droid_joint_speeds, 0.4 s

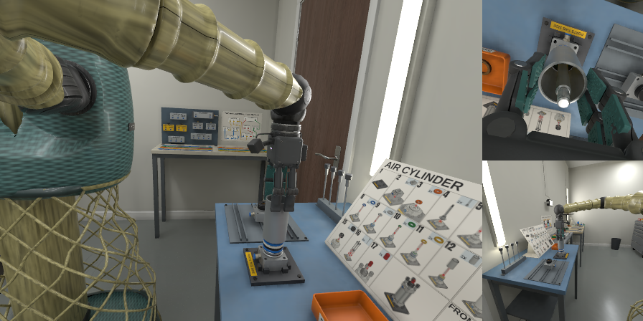R joints 113 70 64 115 95 83 -136, 639 -404 181, 0 0 -100, 2 100 0, 53. Torso joints 712. Base. Camera 471 -862 376, 16 96 -22, 99 -15 6

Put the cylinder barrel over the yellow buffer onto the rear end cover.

[-0.03, 0.00, -0.02, 0.00, -0.03, -0.04, 0.01, 0.61, 0.000, 0.000, 0.000, 0.000]
